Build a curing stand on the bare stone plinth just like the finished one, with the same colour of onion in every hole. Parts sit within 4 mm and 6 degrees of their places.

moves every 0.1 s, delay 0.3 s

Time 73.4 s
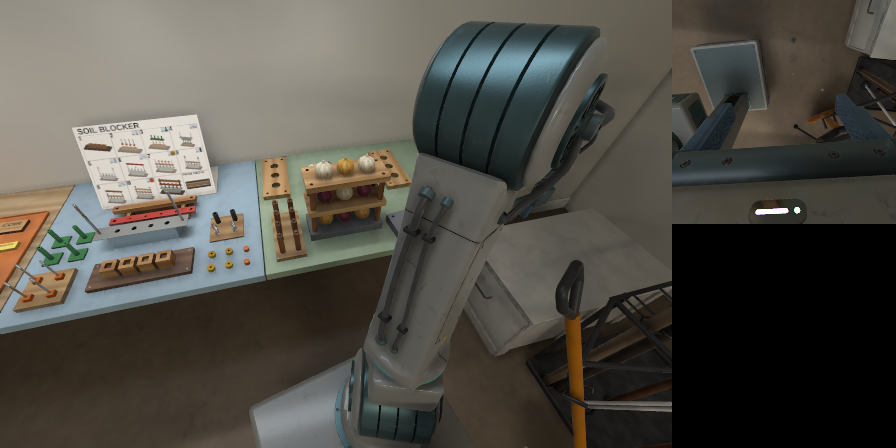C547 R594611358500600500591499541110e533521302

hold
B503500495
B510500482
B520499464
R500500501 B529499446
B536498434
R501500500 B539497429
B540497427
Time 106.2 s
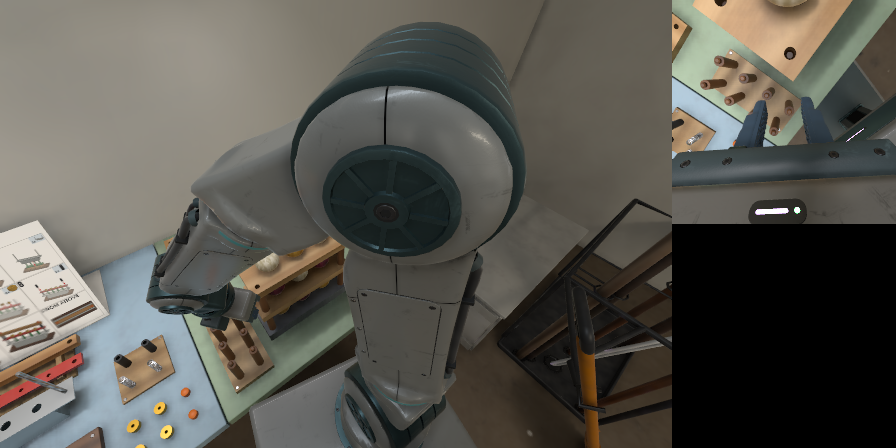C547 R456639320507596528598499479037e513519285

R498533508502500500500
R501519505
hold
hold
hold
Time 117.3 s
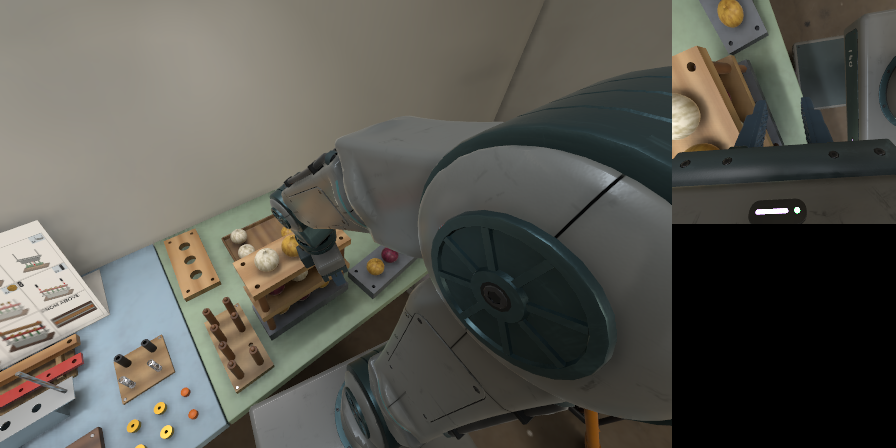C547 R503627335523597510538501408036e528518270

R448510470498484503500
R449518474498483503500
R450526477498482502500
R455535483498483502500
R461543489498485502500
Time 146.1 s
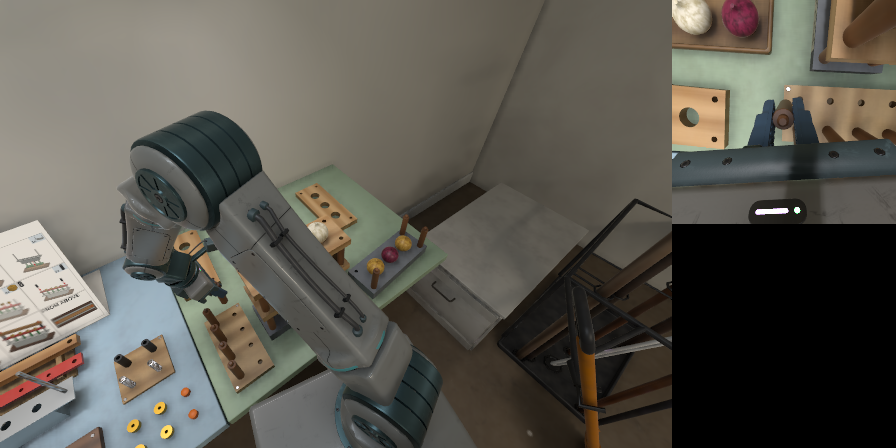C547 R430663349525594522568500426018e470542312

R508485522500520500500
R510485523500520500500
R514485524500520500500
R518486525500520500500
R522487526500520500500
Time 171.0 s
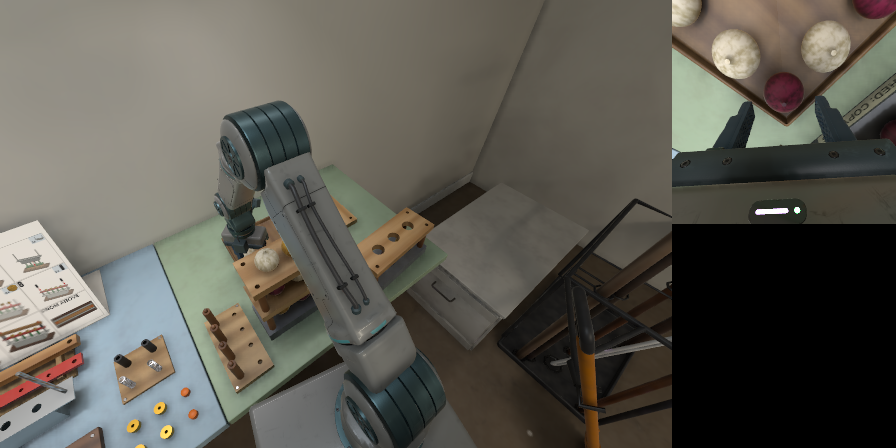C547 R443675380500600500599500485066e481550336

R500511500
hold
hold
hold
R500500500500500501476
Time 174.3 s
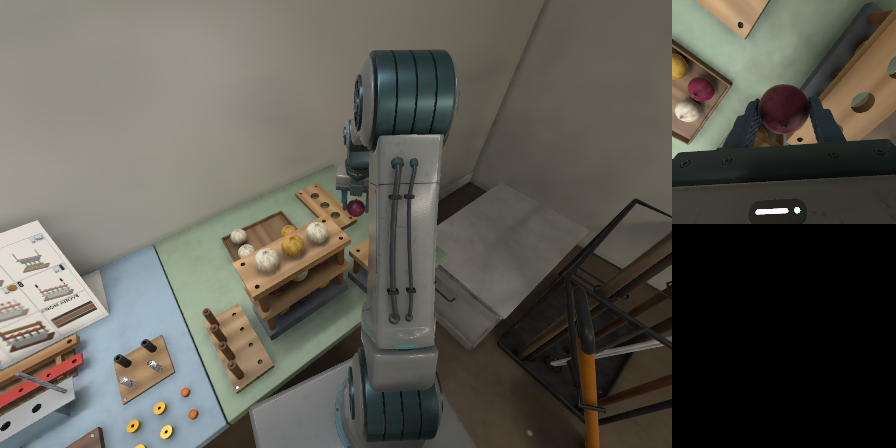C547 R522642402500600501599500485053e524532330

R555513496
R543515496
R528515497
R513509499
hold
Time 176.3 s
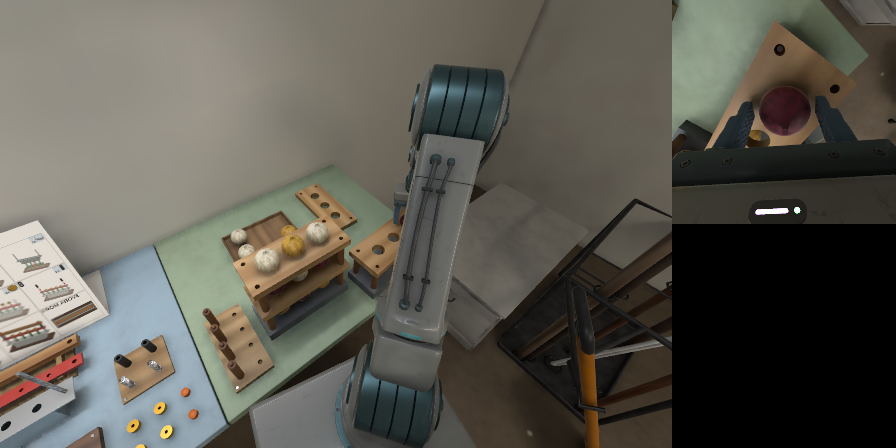C547 R559655400500600500599500485067e540538336

R500486499
R500472499
R496463500
R490467501500499500500
R477474502500497500500
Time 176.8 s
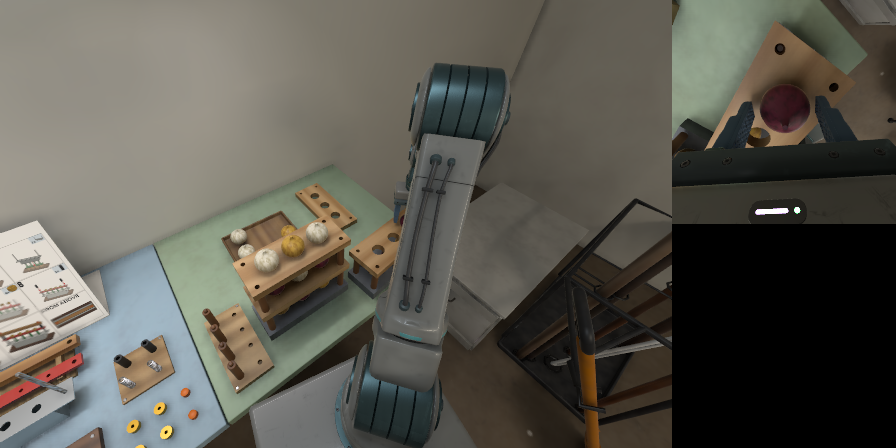C547 R559652400500600500599500485067e540538335

R465481502500496500500
R453491503500495500500
R446498505500496500500
R443505506500496500500
R442507505500497500500
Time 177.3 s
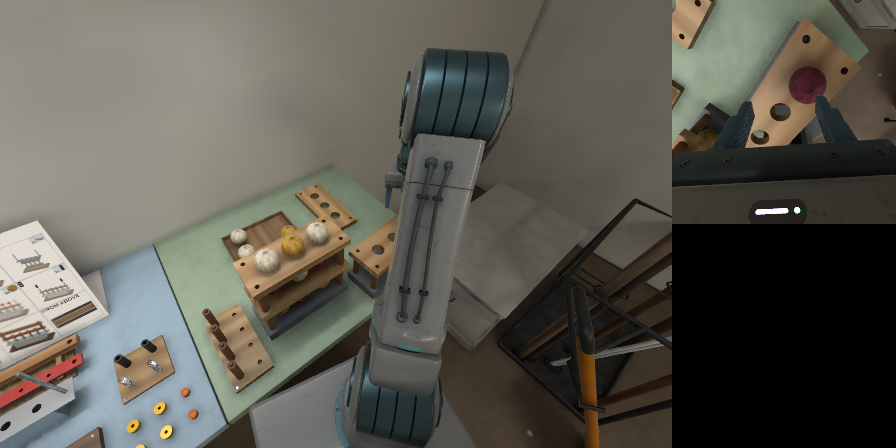C547 R549638401500600501599500489067e535532328

R443510504500497500500
R443512505500497501500
R444513505500497501500
R444514505500497500500
R444515505500497500500
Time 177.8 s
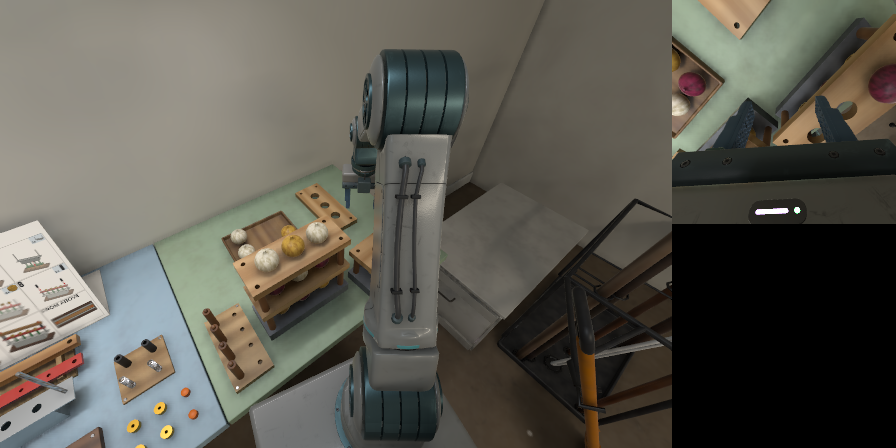C547 R520641403500600501600500495067e525532330

R444515505
R445515505500498500500
R445516504500497500500
R444517504
R444517505500498501500
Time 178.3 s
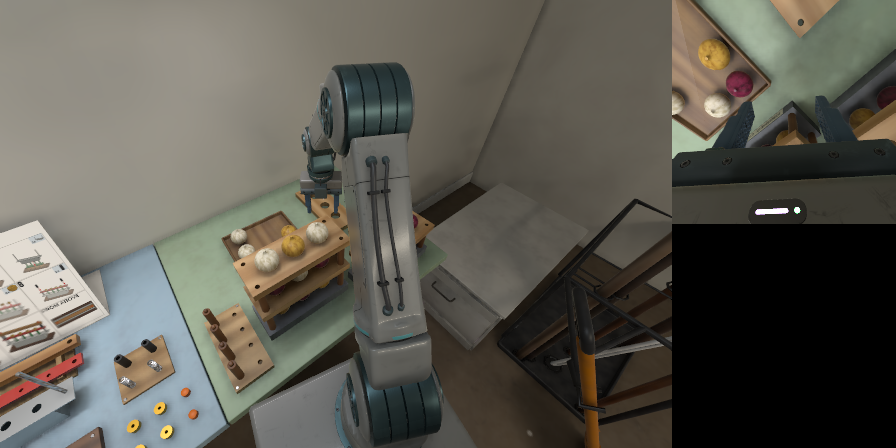C547 R492649406500600500600500499067e513538336

R445517505500498501500
R445517505500497501500
R445518505501497500500e472526512
R445518504501497500500
R445519504501497500500
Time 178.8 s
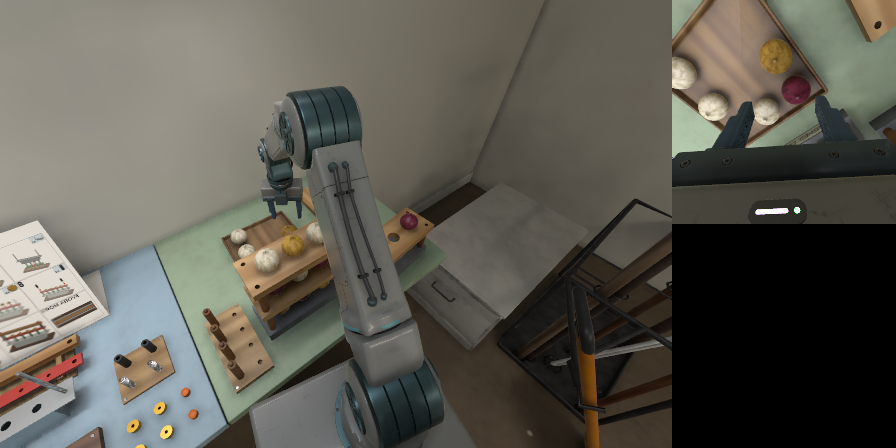C547 R465657408499600500600501504067e499547343

R446518504500497500500
R447519504500497500500
R451519504500497501500
R461517503500497501500
R474513503
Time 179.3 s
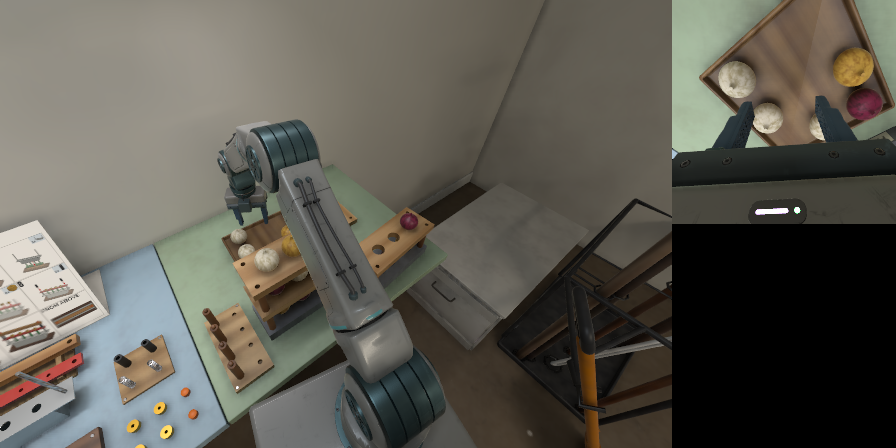C547 R437666411500600500600500509067e484562348

R487507501501499500500
R496503501
hold
hold
R500500500
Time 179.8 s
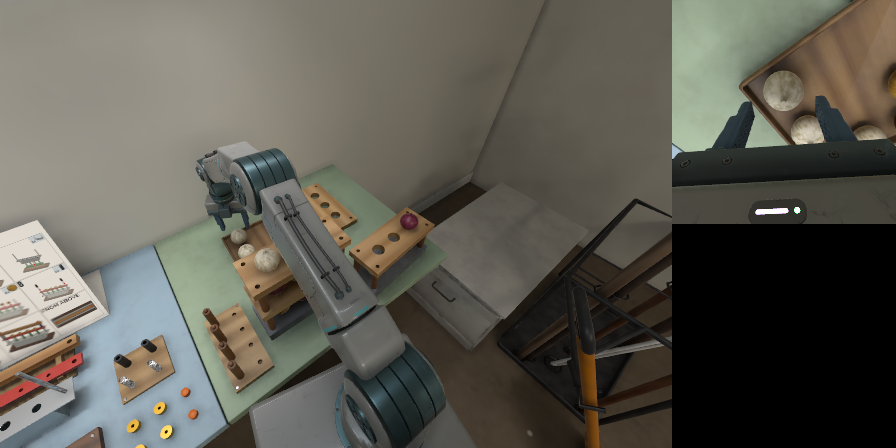C547 R423673412500600500599500512067e474576350

R500504500
R500513500
R500523500
R500528500
R500525500
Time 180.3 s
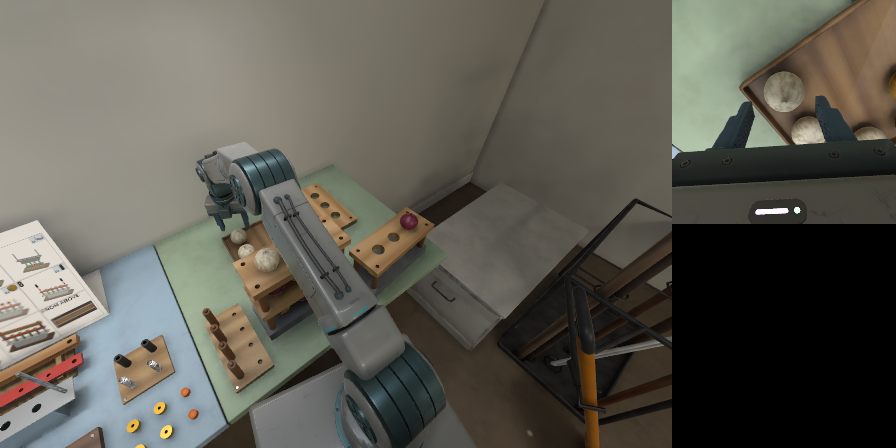C547 R422674412499600500599501512067e473576351

R500519500
R500511500
hold
hold
R500499500500499500476
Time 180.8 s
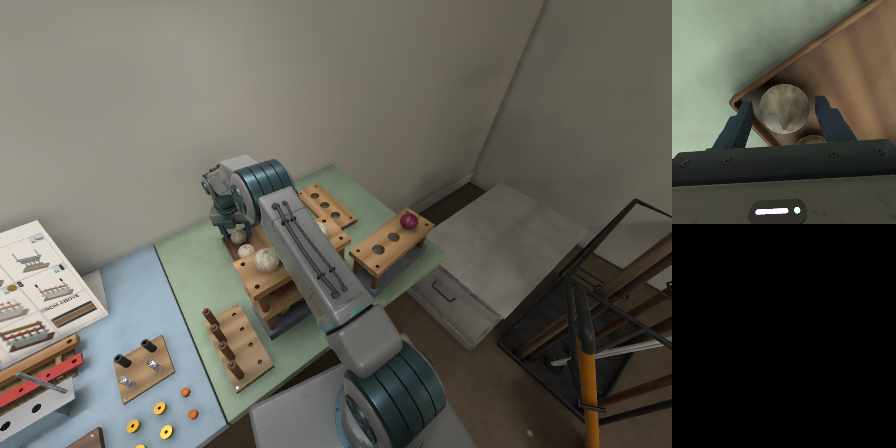C547 R422685412500600500599500512067e472583352

hold
hold
hold
hold
hold
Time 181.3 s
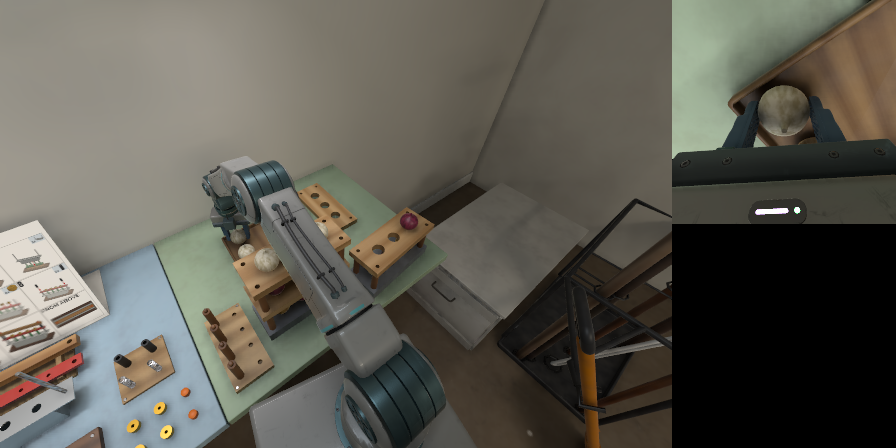C547 R422686412500600500599500513053e472584353

R500490500
R502481500
R508478500
R518482500500501500500
R531481501
R542477501500502500500
R550476500499502500500
R553477498499502500500
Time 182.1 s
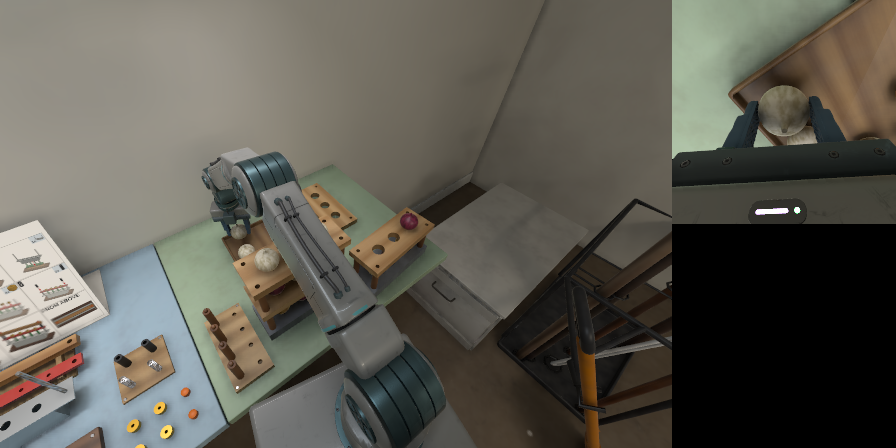C547 R426679412499600501599500513053e474577352

R553478496499502500500
R553478494500502500500
R554479493
R554480492500502500500
R554481491
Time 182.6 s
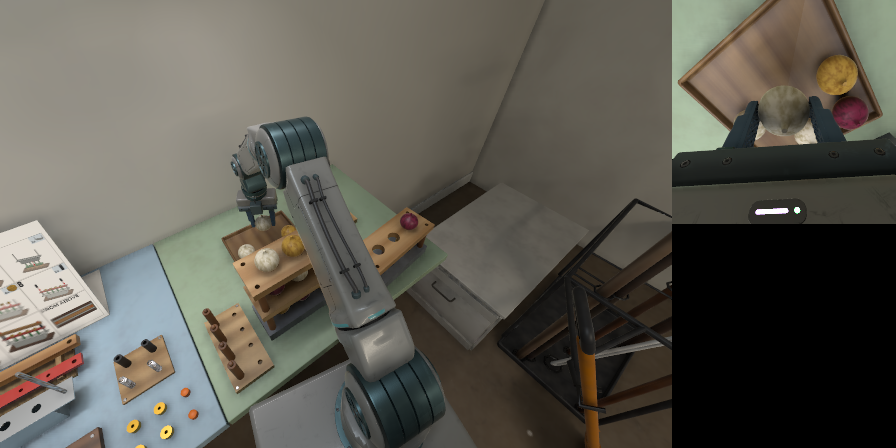C547 R449668411499600500600501510053e489559349

R554482490499502499500
R554483489
R554484488500501499500
R555485487500502500500e531480483
R555486486
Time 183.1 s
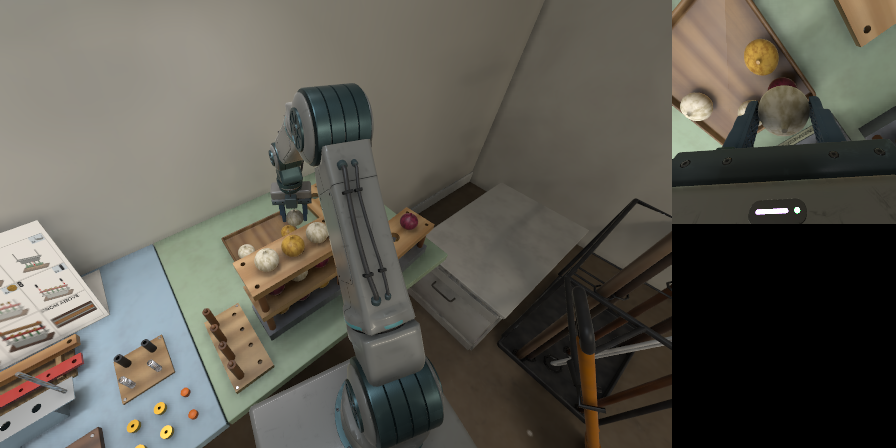C547 R476658407499600501600501507053e504545343

R555487486499502500500
R554488485
R554490485500502500500
R554491485
R555493485500502500500
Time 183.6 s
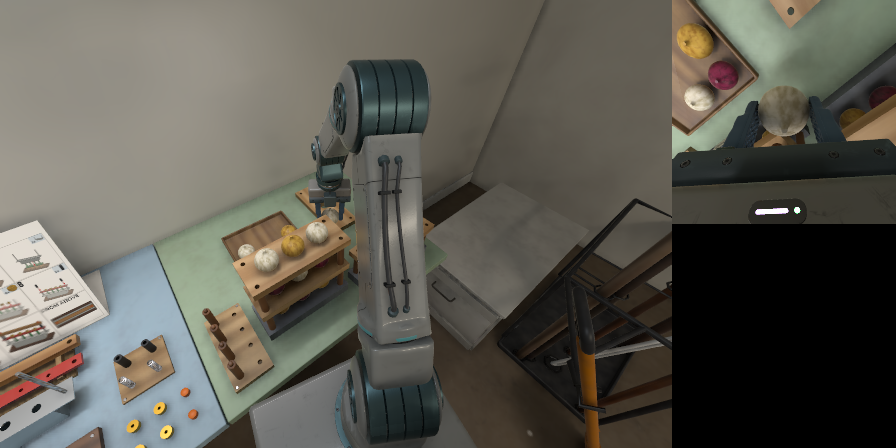C547 R503651400499600500600501504053e518535334

R555495485500502499500
R554499485
R549503487500502500500
R537508490
R523511495
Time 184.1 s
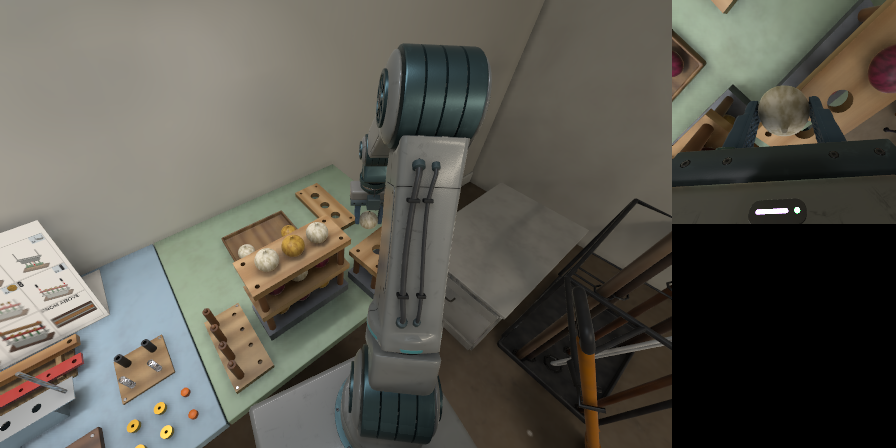C547 R531647393499600501600501501053e529530326

R510508498
R503503499
hold
hold
hold
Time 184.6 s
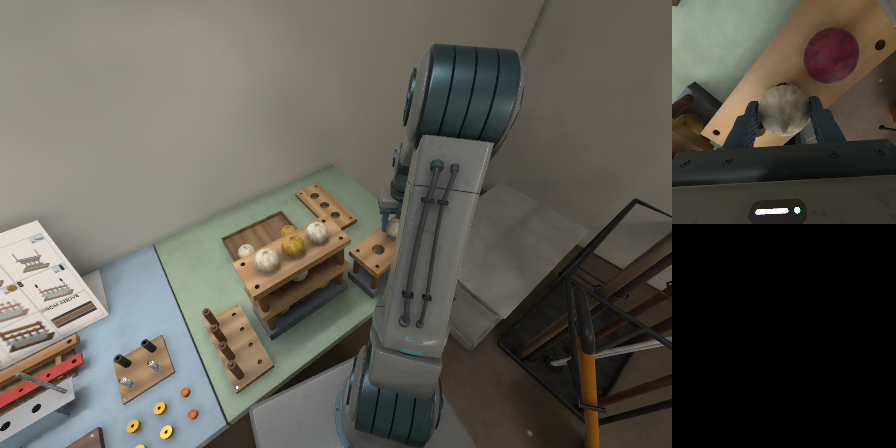C547 R547650388499600501600501499053e536530325

R499506501
R499512501
R500515501
R500511500
R500506500
R500503500500500500514
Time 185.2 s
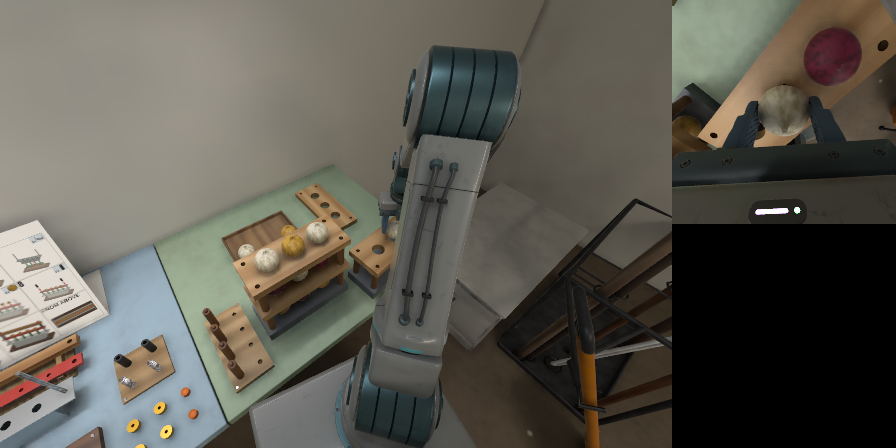C547 R547652389499600501600501499053e536531327

hold
hold
hold
hold
R500500500
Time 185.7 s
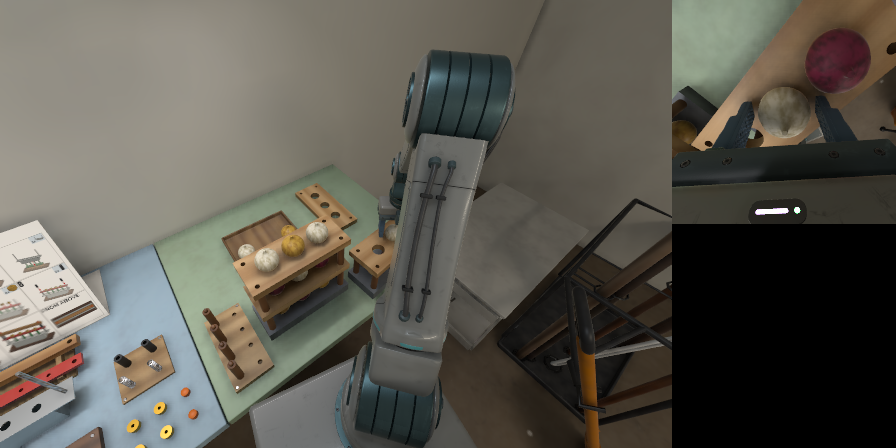C547 R547656389499600501600501499067e536533329

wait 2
R500486500
R499472501
R497465505500501500500
R493470509
R483479517500503500500
R471487521500503500500
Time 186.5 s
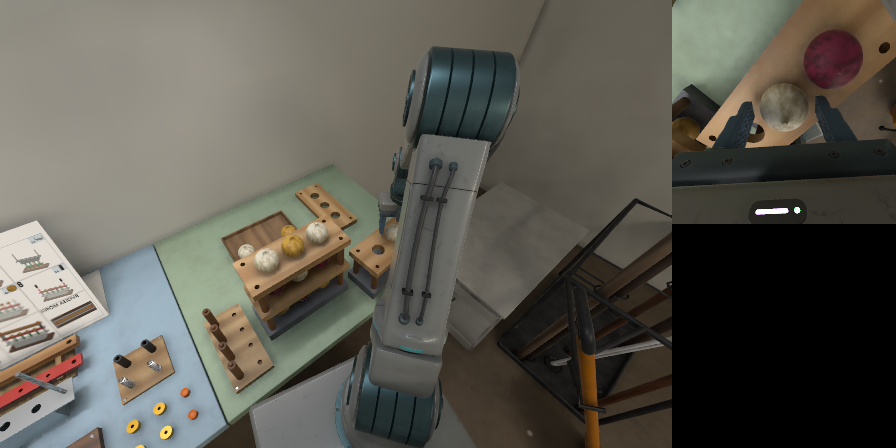C547 R547651389499600501600501499067e535531325

R457497522500503500500
R449504520499503500500
R445511517500503500500
R445515513500503500500
R445519510
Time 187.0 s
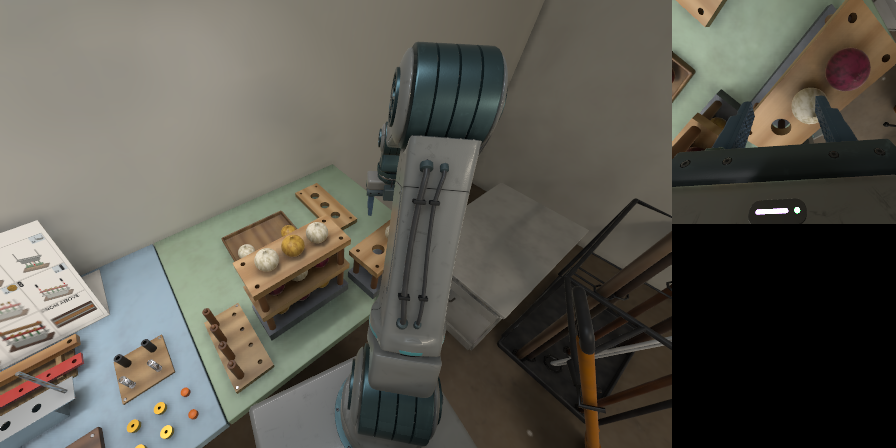C547 R536641397499600501600501495067e530530325

R445521508500502500500
R446524505500502500500
R447526503501502500500
R449528501501502500500
R450530498500502500500e475518516
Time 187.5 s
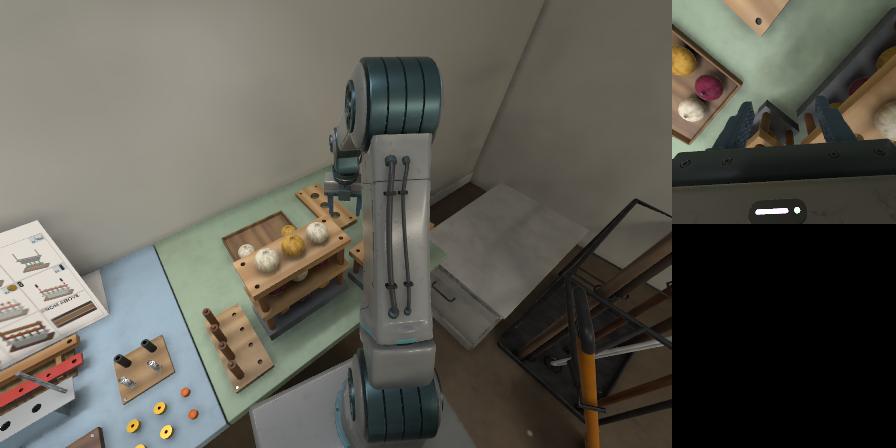C547 R508649403500600500600500491067e519536335

R451531496500502500500
R455532494500502501500
R465529494501502501500
R478523495
R490513497
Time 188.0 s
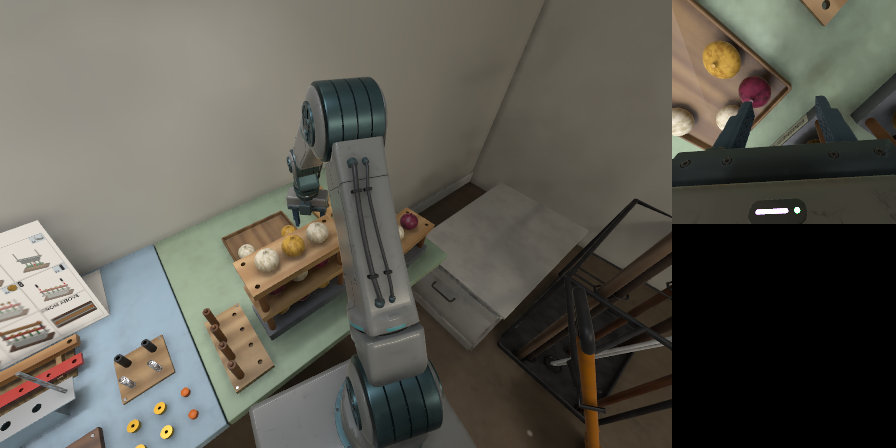C547 R483663403500600500599500487067e506545343

R497504499500500500500
R500500500
hold
hold
R500508500
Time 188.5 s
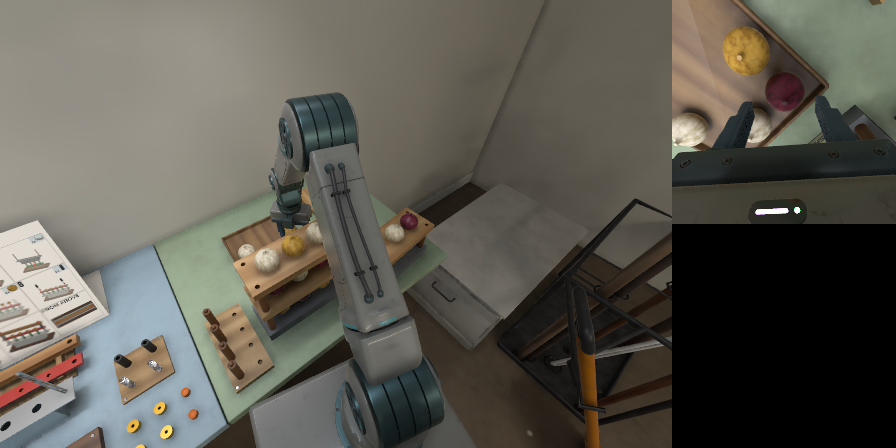C547 R472673401500600500599500485067e498550346

R500517499
R500525499
R500526500
R501521500
R500514500
R500507500
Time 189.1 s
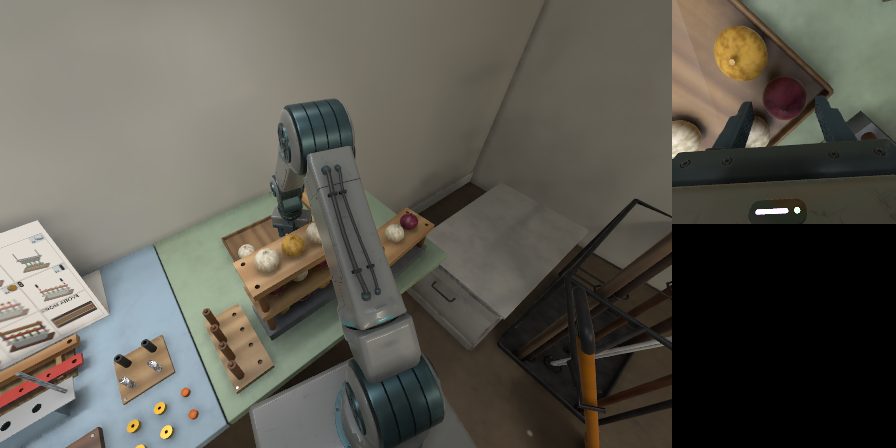C547 R472680401500600500599500485067e497553348

hold
hold
R500499500500500500476
hold
hold
